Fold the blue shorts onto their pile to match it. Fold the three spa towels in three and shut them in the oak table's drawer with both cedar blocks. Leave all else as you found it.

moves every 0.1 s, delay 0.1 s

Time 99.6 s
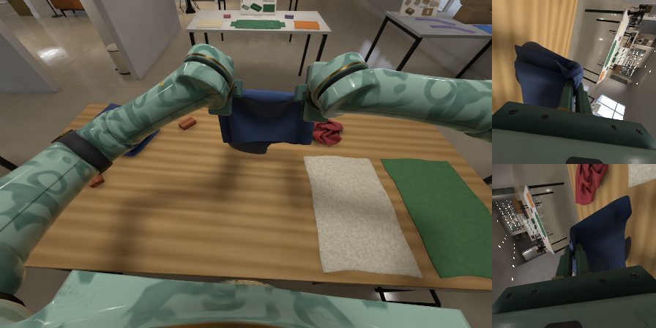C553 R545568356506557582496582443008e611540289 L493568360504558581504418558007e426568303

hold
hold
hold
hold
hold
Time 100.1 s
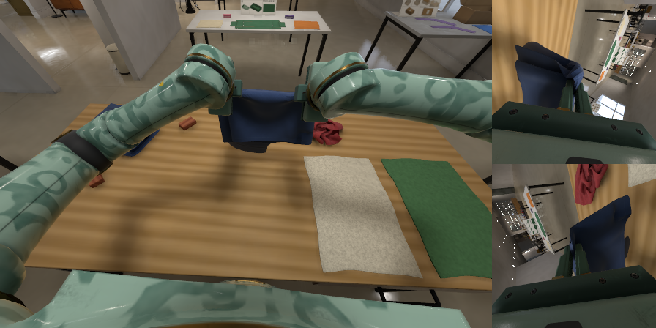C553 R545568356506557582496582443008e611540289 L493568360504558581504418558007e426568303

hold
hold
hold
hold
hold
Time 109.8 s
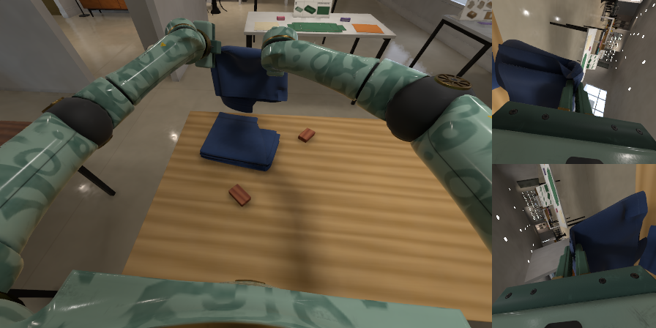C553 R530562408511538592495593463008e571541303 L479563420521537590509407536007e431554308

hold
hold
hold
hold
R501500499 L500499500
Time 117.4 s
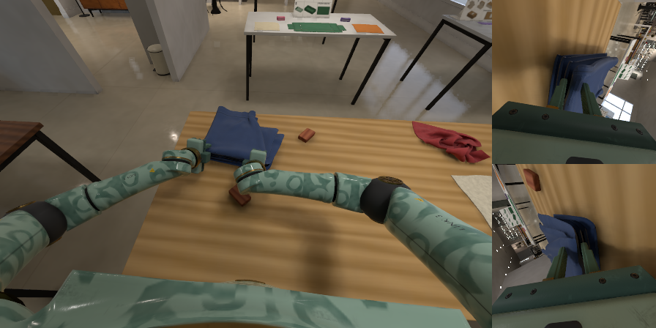C553 R518631351518561577485579440031e577584288 L467631362518561577514421559031e402588274

R497494489499500500500 L497494488499500501500
R497494487498500500500 L496494488498500501500
R498494487498500500503 L497494487498500501503
R500493487499500500500 L497493487498500500500
R504492485498500501504 L495491487498500500504
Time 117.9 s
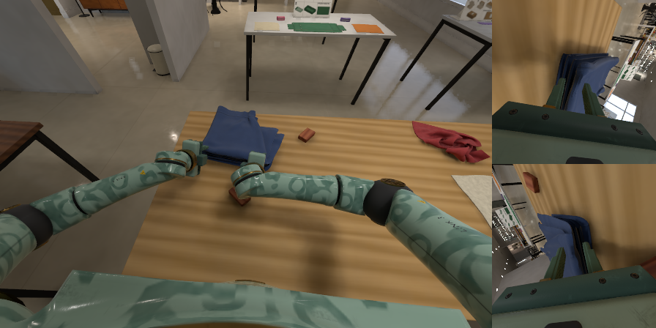C553 R517628345517563575485577438034e578585287 L466628356518563575514423562034e399587272

R510489484496500501500 L494490486496500501500
R516486482494500501505 L492488486494500502505
R522485481493500502500e524498494 L491486486493501502500
R525484481492501502504e526496494 L490485485492501502504
R526483480492501501500 L489484485492500502500
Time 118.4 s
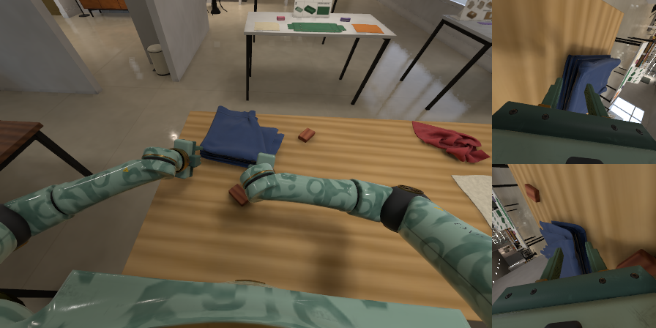C553 R525621335515571569483570431047e589585283 L462622348517571569516429569047e392580270

R526483480492500501504 L488484485492500502504
R527483480492500502500 L489484485492500502500
R527482480492501502505 L489484485492500502505
R527483479492501501500 L489484486492500502500
R526483479492500501504 L489484485492500502504
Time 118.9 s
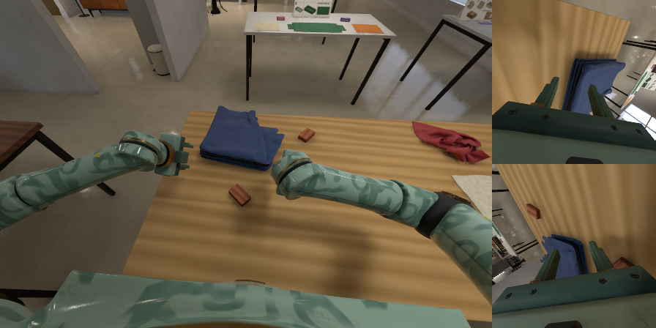C553 R538612325513580559481560422056e600583279 L456614341514579559518439577056e387573270

R526482480492500501500 L489484485492500502500
R525483481493501501500 L489484486493500502500
R516490488495501501500 L493490491495500501500
hold
hold
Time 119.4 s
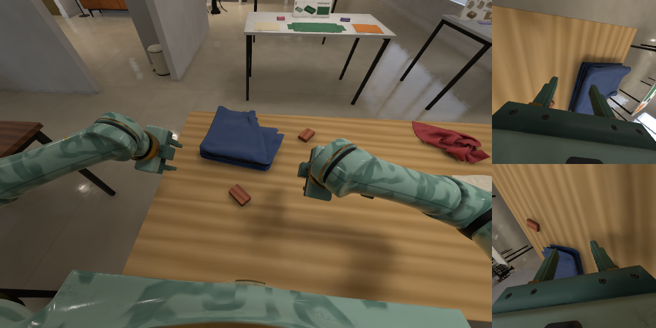C553 R550604316511586549480550416060e612576276 L451607333512586549520450584060e383566270

R500500500
hold
hold
R505501499499493497500 L499500497500505503500
R509502498498486494497 L497501495500511506497
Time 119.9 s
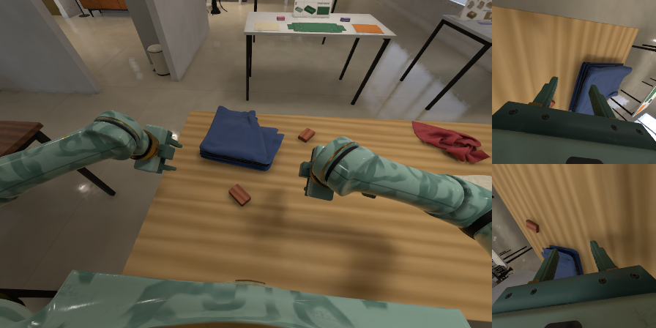C553 R550604316511587548481550415060e614576275 L451607333512587548521450584060e383566270

R511503496498484494500 L496502494500513507500
R512503496498484494500 L497502494500513507500
R512503497497484493500 L497502494500513507500
R512503497497484493497 L496502494500513507500
R511503496498484494500 L496502494500512506500
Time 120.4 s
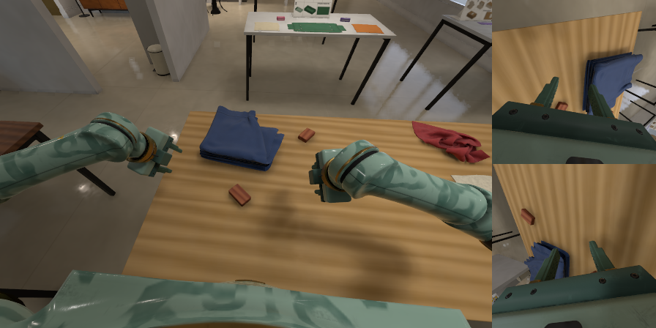C553 R556606314507588547513546412054e620575268 L449608330512588545547455576057e381564268

R511503496498484494500 L497502494500512506496
R512503497498484493500 L497502494499513507500
R512503497497484493500 L496502494499513507495
R511503497497484494500 L496502494500513507500
R511503496498484494496 L496502494500513507500
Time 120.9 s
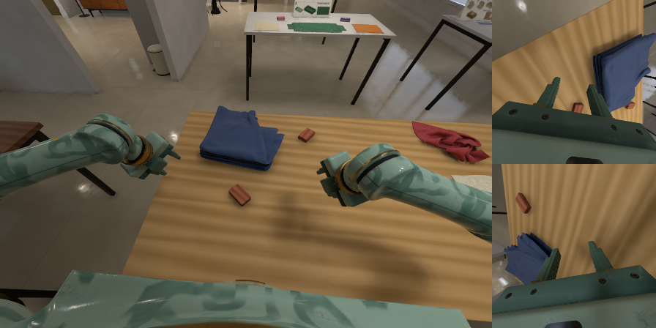C553 R562608313505589545541539418054e626573263 L447609328511590542566462565052e380562267

R512503496498484493500 L497502494500513507500
R512503496497484493496 L497502494500513506497
R512502497497484494500 L496502494500512506500
R512502497498484494500 L496502494500512507500
R512503496498485494500 L496502494500513507500
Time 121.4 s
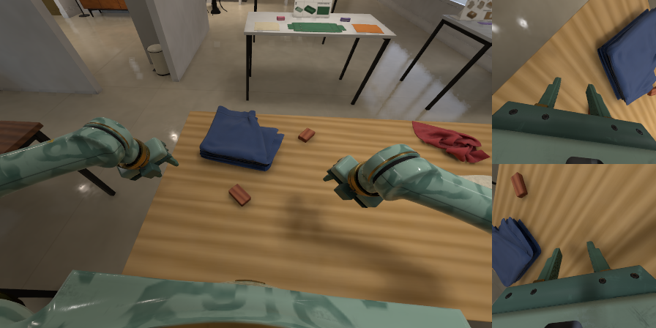C553 R568610311502591542568529433049e631570256 L445611324509592539584472546049e379561265

R512503496498485493500 L496502494499513507497
R511503496498484493500 L496502494499513507500
R511503497497484494496 L496502495500512507500
R512503497497484494500 L496502494500512506500
R513503496498484493500 L496502494500513506497
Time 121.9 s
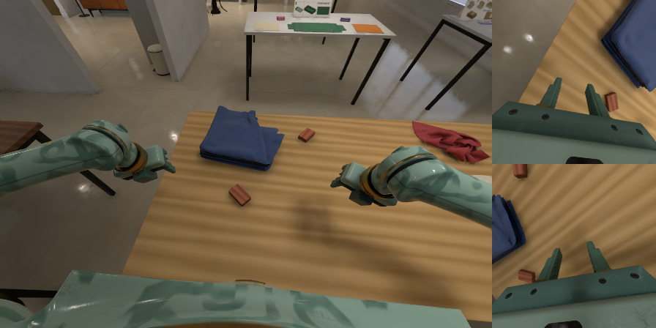C553 R575611309502592538589516458045e636565250 L443612321506593536596485523046e378560264

R512503496498484493500 L496502494500513507500
R512503496497484494497 L496502494500513507500
R512503497497484494500 L496502495500512507500
R511502497498485494500 L497502495500512506500
R507501497499491496500 L498501496500508504500
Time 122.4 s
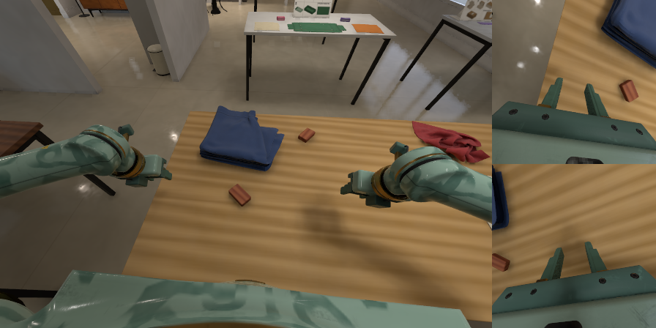C553 R582613308502594534599503486042e639561245 L441613318503594535600498499043e377559263

L499500498
R500500500
hold
hold
hold
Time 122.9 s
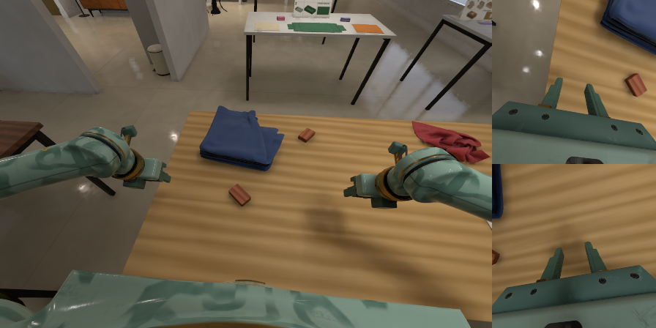C553 R583614307503594534600500491042e639561245 L441613318502594534600500494043e377559263

hold
B499498500
B499495500
B498491500
B498488500
B497486500
B496484501
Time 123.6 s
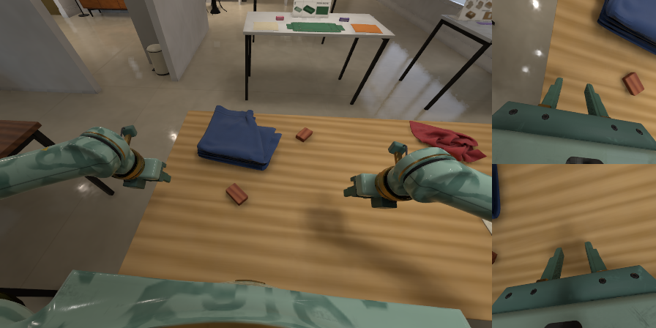C553 R583613307503594534600500491042e639561245 L441613318502594534600500494043e377559263

B496481501
B495477501
B495475500
B494472500
B494470501
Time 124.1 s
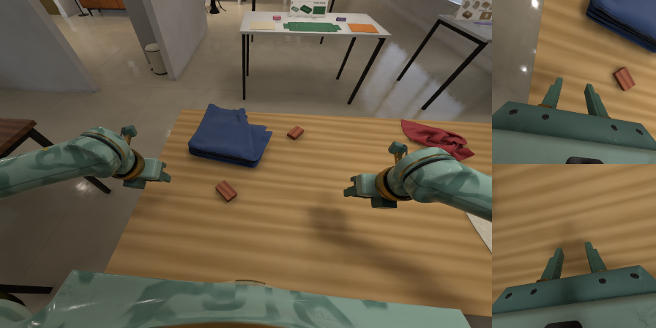C553 R583614307503594534600500491042e641561244 L441613318502594535600500494043e378559262

B493468501
B492465501
B492462501
B492461501
B491459501
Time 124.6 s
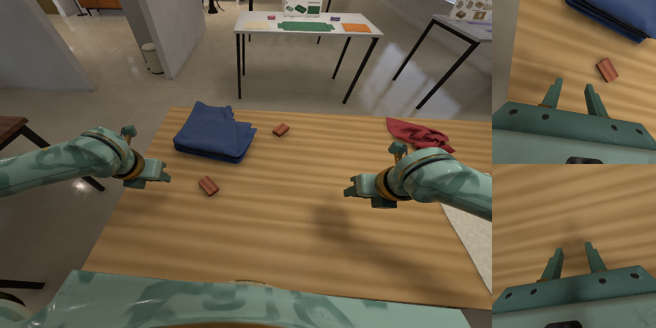C553 R583614307503594534600500491042e641561244 L441613318502594535600500494043e379559263

B491457501
B490455501
B490453501
B490452501
B489450501
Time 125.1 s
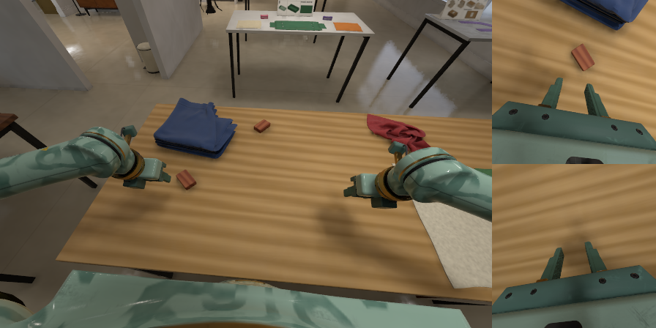C553 R583613307503594534600500491042e642561244 L441613318502594535600500494043e379559262

B489449501
B489448501
B489447501
B488446502
B488446502
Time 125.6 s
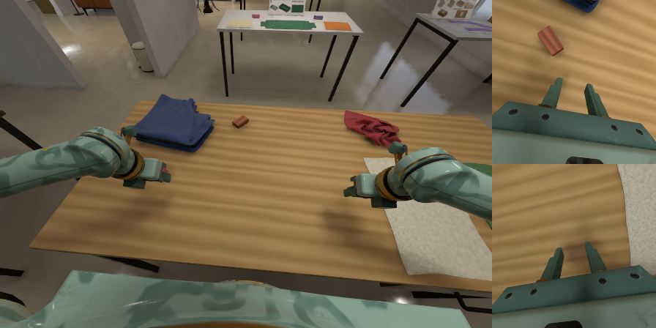C553 R583613307503594534600500491042e642561244 L441613318502594534600500494043e380559262

B489446501
B488445501
B488444501
B488444501
B488444502
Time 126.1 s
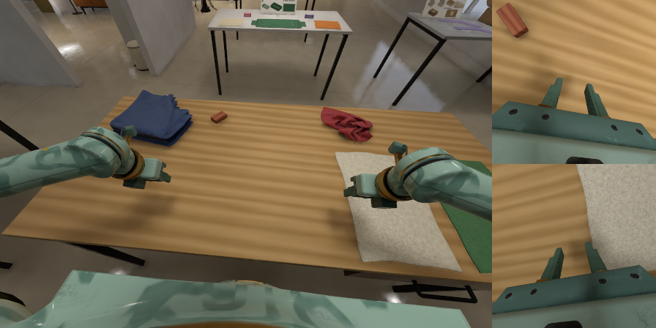C553 R583613307503594534600500491042e642561244 L441613318502594534600500494043e380559262

B488445502
B488445501
B489445501
B489447501
B489448501
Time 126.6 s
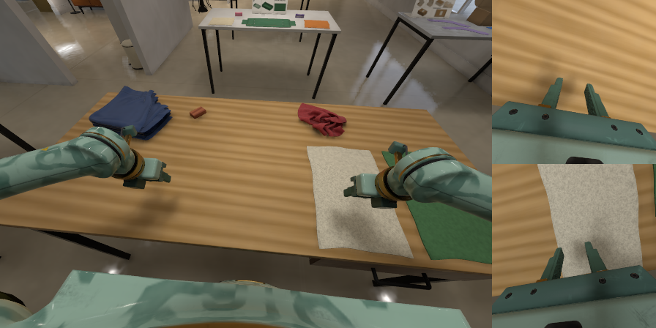C553 R583614307503594534600500491042e642561244 L441613318502594535600500494043e379559262

B489449501
B489450502
B489451501
B490452501
B490453501
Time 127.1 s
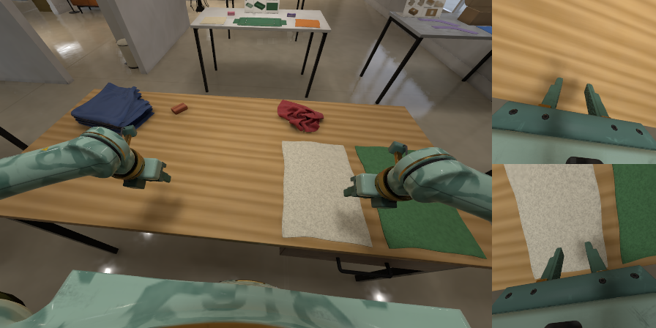C553 R583614307503594534600500491042e642561244 L441613318502594535600500494043e379559262

B491456501
B491458501
B491460501
B492461501
B492463501
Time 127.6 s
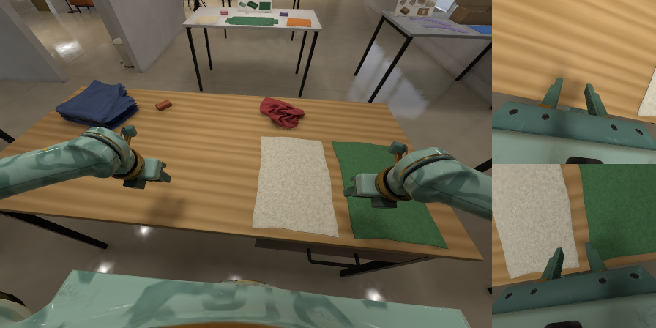C553 R583614307503594534600500491042e639561245 L441613318502594534600500494043e377559263

B492465501
B493468501
B494471501
B494473500
B495476500
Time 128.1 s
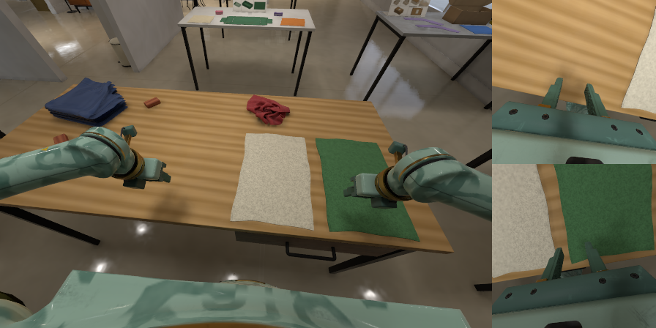C553 R583614307503594534600500491042e640561244 L441613318502594534600500494043e378559263

B496478501
B496481501
B496484500
B497487500
B498490500
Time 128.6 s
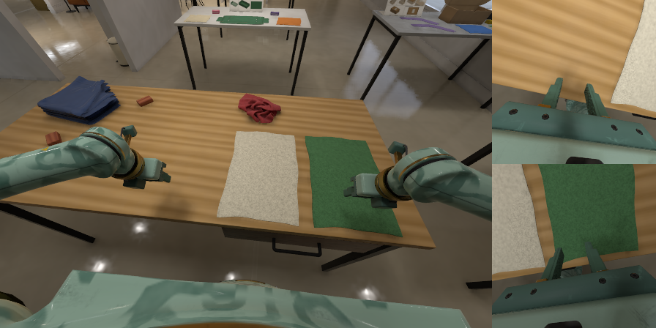C553 R583614307503594534600501491042e639561245 L441613318502594534600500494043e377559263

B499493500
B499496500
hold
hold
hold
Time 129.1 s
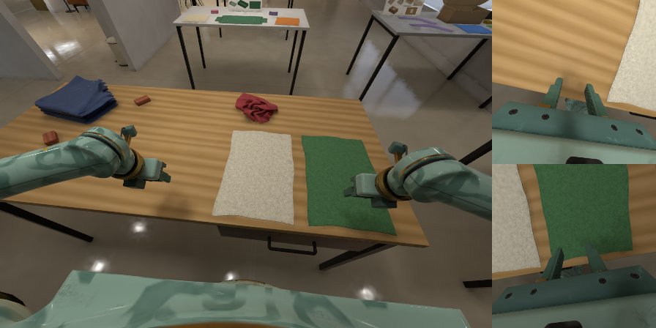C553 R583614307503594534600500491042e639561245 L441613318502594535600500494043e377559263

hold
hold
R497501499 L503501499
R482506499503501500500 L518507498503501500500
R467513499506501499500 L535513497506502499500
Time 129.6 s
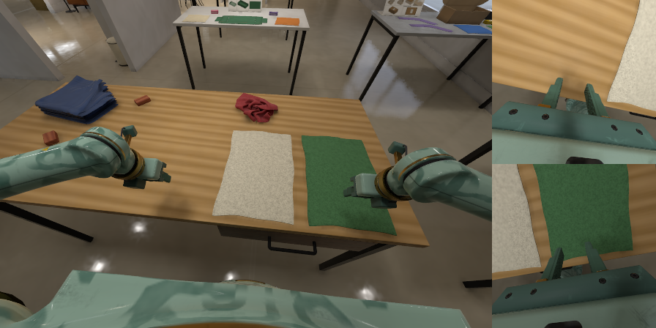C553 R582614307503594534600500491042e639561245 L441614318502594535600500494043e377559263

R459516499507501499500 L543516496507502499500
R458516499507501499500 L544516495507502499500
R457516499507501499500 L545516495507503499500
R459516499507501499500 L544516495507503500500
R461516498507501499500 L541516495507502500500
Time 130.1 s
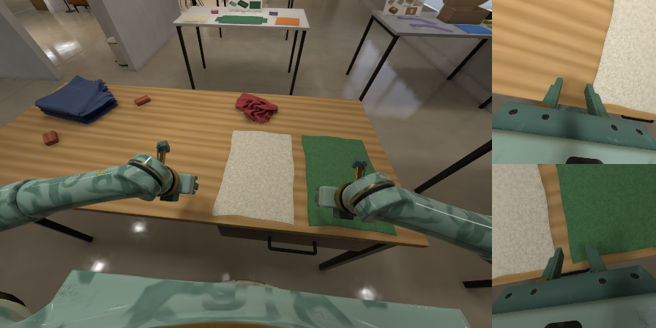C553 R560623307505589546599500489042e623582258 L465623316505589546599500489043e394580274

R465515497507501499500 L536515494507502499500
R472514495507501499500 L528515492507502499500
R478514494507500499500 L520514491507501499500
R484514494507500500500 L513514491506500498500
R487515493507500500500 L510514491506500498500
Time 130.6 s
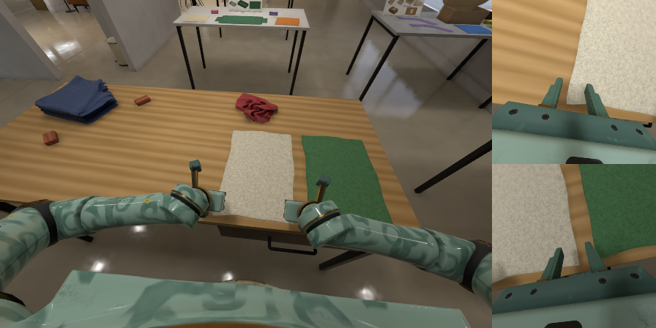C553 R544631305508582557599500487042e610594258 L481631313507582557599501487043e405591274

R488514493506500499500 L508514490507500499500
R488513493506500499500 L508514490507500499500
R489513493507500499500 L508513490506500499500
R489513493506499500500 L508512491506500499500
R494508496504499500500 L505508494
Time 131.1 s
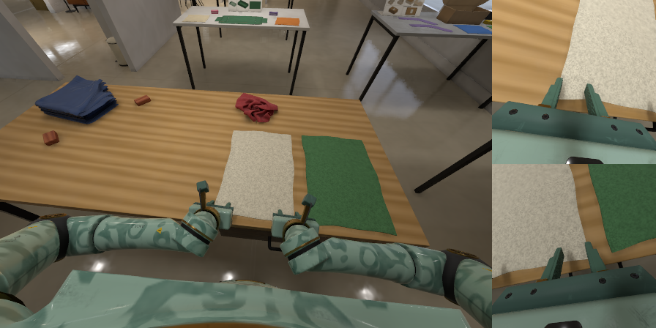C553 R539638301509575565599500487042e606599256 L485638308508575565599500487043e408596270

R498502498501500500500
hold
hold
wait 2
R500500500 L500500500
R501501500
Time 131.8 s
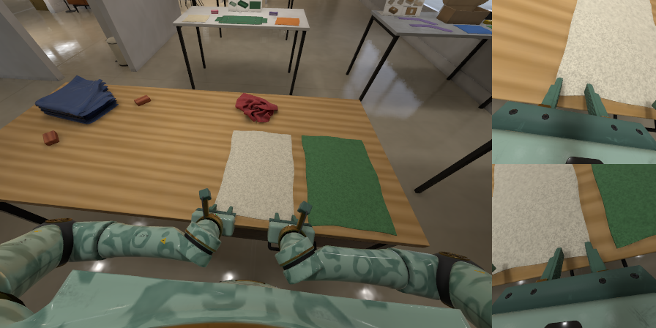C553 R537640300509573568599500487042e604600255 L486640307509573568599500487043e409597269

hold
L500500500
hold
hold
R500502501 L499503500
R500505501 L499506501
